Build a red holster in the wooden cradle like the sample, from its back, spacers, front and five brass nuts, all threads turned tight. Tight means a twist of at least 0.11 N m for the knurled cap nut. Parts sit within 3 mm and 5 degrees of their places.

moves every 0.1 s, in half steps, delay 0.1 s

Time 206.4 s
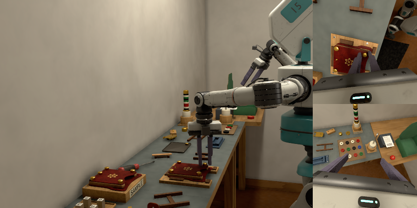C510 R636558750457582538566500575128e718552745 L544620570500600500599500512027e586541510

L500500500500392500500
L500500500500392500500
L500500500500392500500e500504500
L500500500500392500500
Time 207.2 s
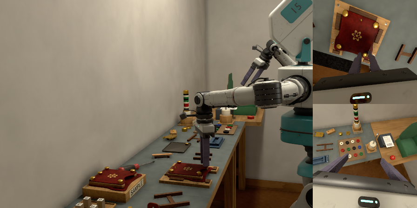C510 R636558750457582538566500575128e717553745 L544620570500600500478500598027e586541510

L500500500500392500500
L501500501500392500500e500508497
L500500500500392500500
L499500501500392500500
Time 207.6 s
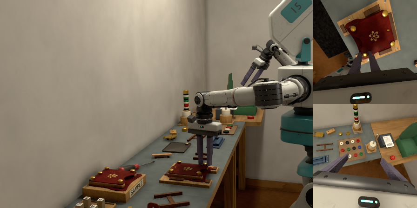C510 R636558750457582538566500575128e718552745 L544620571500600500413500549027e586542509

L500502500500390500500
L500500500500398500500
L501498499500438500500
L500500500500480500500
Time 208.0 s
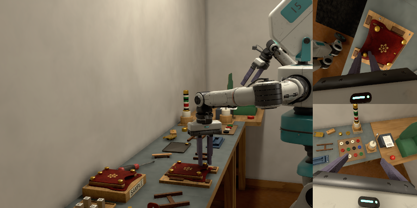C510 R636558750457582538566500575128e718552745 L544620571500600500403500475027e586542510

L500500500
L500500500
L500500500500500500480
L500500500500502500500
L500500500500512500500
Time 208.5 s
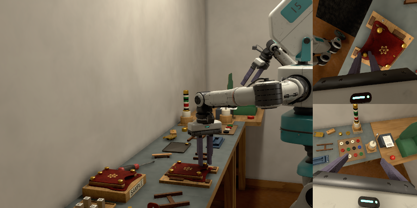C510 R636558750457582538566500575128e718552745 L544620570500600500404500471027e586541509

L500500500500548500500
L500500500500588500500
L500500500500604500500
L500500500500608500500
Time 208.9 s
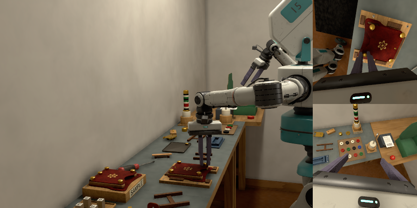C510 R636558750457582538566500575128e718552745 L544620570500600500400500508016e586541509

L500500500500608500500
L500500500500608500500
L500500500500608500500
L500500500500608500500
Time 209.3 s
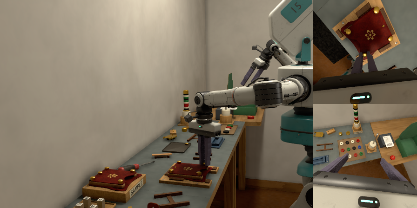C510 R636558750457582538566500575128e718552745 L544620570500600500438500579016e586541510

L500500500499608501500
L500500500499608501500e500504500
L500500500500608500500
L501500499500608500500
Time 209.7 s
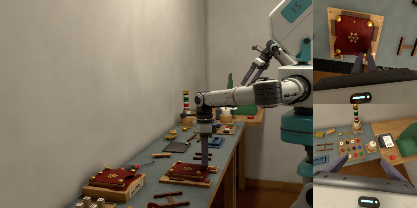C510 R636558750457582538566500575128e718552745 L544620571500600500517500599016e586541510

L501500499500608500500
L500500500500608500500
L500500500500608500500
L500500500499608501500
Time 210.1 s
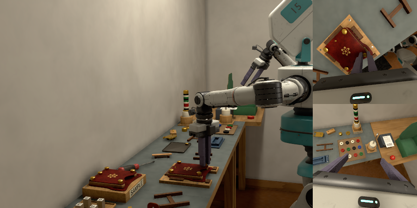C510 R636558750457582538566500575128e717553745 L544620571500600500584500554016e586541510

L500500500499608501500e499510499
L500500500500608500500
L500500500500608500500
L501500499499608501500
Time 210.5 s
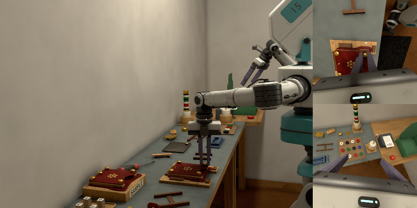C510 R636558750457582538566500575128e718552745 L544620571500600500597500474016e586542509

L500500500499608501500
L500500500500608500500
L500500500500608500500
L500500500500608500500
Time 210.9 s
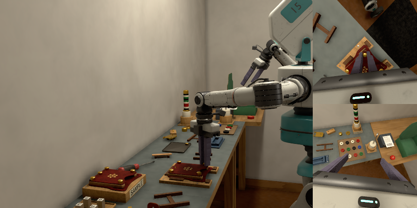C510 R636558750457582538566500575128e718552745 L544620571500600500546500411016e586542510

L500500500500608500500
L500500500500608500500
L500500500500608500500
L500500500500600500500
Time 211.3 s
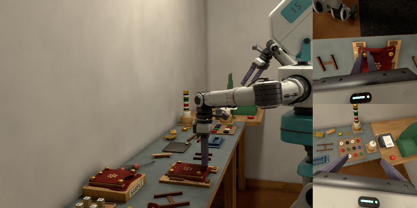C510 R636558750457582538566500575128e718552745 L544620571500600500465500406016e586541510

L500500500500562500500
hold
hold
L500500500500500500500
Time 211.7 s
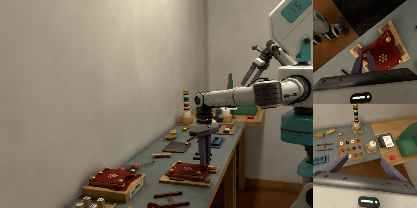C510 R636558750457582538566500575128e718552745 L544620570500600500426500433016e586541510

L500500500500500500511
L500500500500502500500
L500500500500496500500
L500500500500458500500
L500500500500416500500
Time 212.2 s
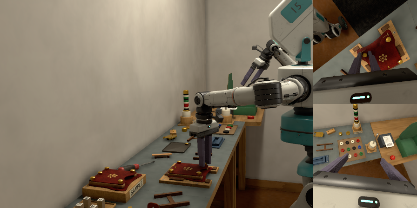C510 R636558750457582538566500575128e718552745 L544620570500600500429500429027e586541510

L500500500500398500500
L500500500500396500500e500504500
L500500500500396500500
L500500500500396500500
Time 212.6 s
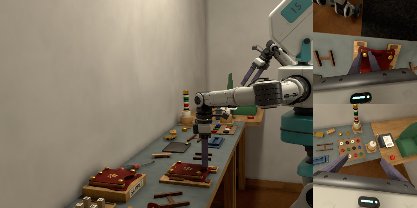C510 R636558750457582538566500575128e718552745 L544620570500600500499500400027e586541510

L500500500500396500500
L500500500500394500500
L500500500500394500500
L500500500500396500500
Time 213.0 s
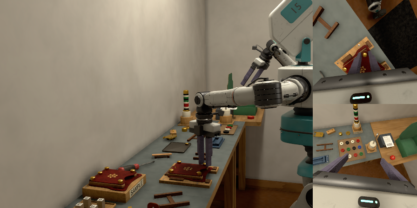C510 R636558750457582538566500575128e717553745 L544620570500600499572500430027e586541510

L500500500500396500500
L500500500501396501500e503504497
L500500500501396501500
L500500500500396500500
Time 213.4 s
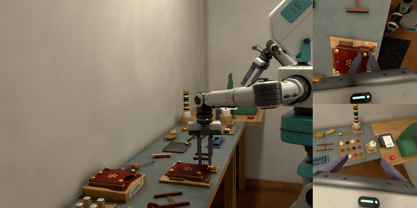C510 R636558750457582538566500575128e718552745 L544620570499600500600501503027e586541510

L500500500501396499500
L500500500500396500500
L500500500500394500500
L501500501500394500500
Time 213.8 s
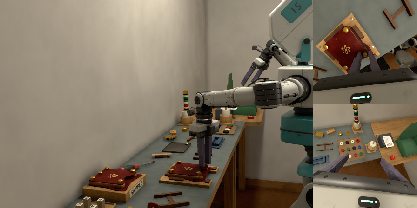C510 R636558750457582538566500575128e718552745 L544620570500600499567500574027e586541510

L500500500500396500500
L500500500500396500500
L500500500500396500500
L500500500500396500500
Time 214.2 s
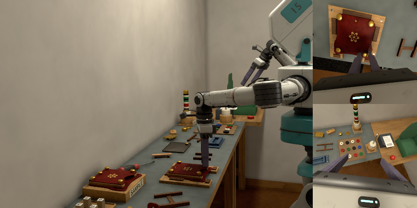C510 R636558750457582538566500575128e718552745 L544620571500600500493500600027e586541510

L500500500500396500500e500508497
L500500500500394500500
L499500501500394500500
L501502499500396500500
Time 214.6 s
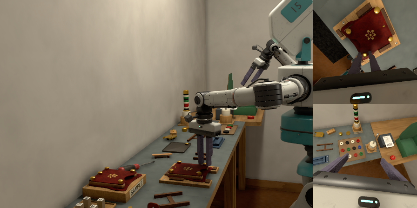C510 R636558750457582538566500575128e718552745 L544620570500600500423500563027e586542509

L500500500500396500500
L500498500500404500500
L500500500500440500500
hold
